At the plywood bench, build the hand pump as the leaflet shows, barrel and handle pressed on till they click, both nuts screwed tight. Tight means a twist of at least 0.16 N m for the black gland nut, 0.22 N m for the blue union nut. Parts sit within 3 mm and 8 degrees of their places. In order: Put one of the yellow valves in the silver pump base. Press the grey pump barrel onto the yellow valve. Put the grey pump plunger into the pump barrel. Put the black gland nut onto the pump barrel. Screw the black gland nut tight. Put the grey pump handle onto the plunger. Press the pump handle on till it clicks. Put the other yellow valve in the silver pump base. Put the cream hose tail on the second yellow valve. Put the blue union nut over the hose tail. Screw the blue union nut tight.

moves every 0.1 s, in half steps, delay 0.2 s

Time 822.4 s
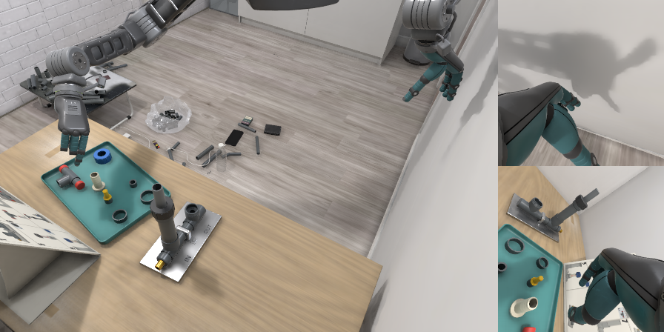C545 R398656407474592470552487416025t515519624i515574626m506544574r490540566e424624523 L613613422494600500403494476096t515512623i521394624m504394625r487393622e639539489

R445568539499472522500
R460564530499478517500
R477554518501484513500
R488536508500490509500
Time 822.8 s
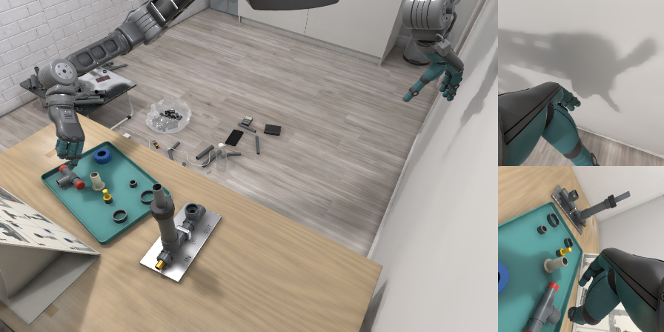C545 R385671416467587463570496429025t515519624i515574626m506544574r490540566e424624527 L613613422494600500403494476096t515512623i521394624m504394625r487393622e639539489

R495516502500494504500
hold
hold
hold
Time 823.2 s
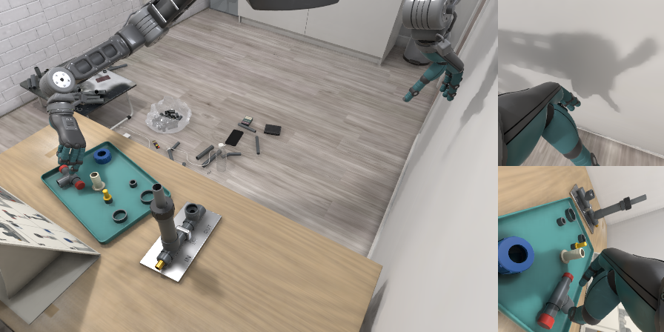C545 R383677418466585460575499433025t515519624i515574626m506544574r490540566e425625526 L613613422494600500403494476096t515512623i521394624m504394625r487393622e639539489

R490522487501500503500
R481544478
R478548475
R483540479t500506500i500493500
R490526489t500512500i500487500
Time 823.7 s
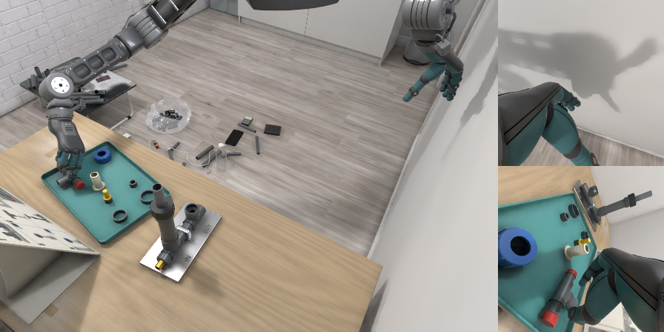C545 R381681416465585461575500434025t515519624i515574626m506544574r490540566e425625522 L613613423494600500403494476096t515512623i521394624m504394625r487393622e639539489

R495510496t500512500i500487500
R498502499t500510500i500493499
Rt500505498i501491497
Rt502518494i504478492m500500497r500500498
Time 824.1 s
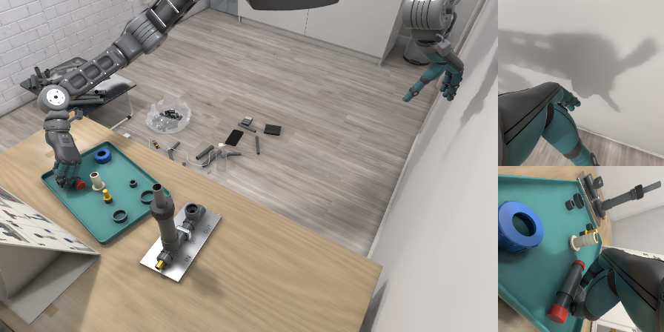C545 R378687413465585461575500434012t515527625i515565626m506544574r490540566e425626516 L613613422494600500403494476096t515512623i521394624m504394625r487393622e639539489

Rt503530487i506467485r500500497
Rt504535485i507466483m500500497
Rt504536484i506465482m500500497r500500497
Rt504535485m500500497r500500497
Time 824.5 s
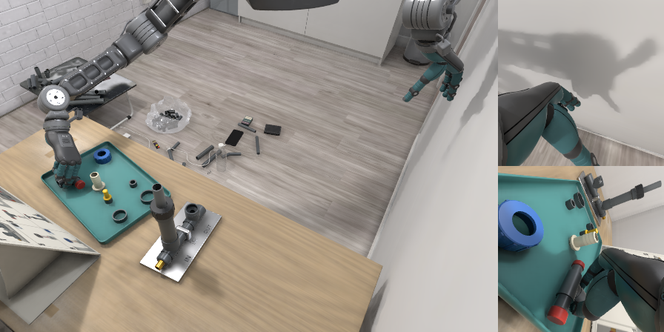C545 R378687413465585461575500433011t515528624i516563625m506544572r490540564e425626516 L613613422494600500403494476096t515512623i521394624m504394625r487393622e639539489

Rm500500497
Rm500500497r500500497
Rt504534485i506466483m500500497
R500496500t504532487i506467485m500500497r500501497
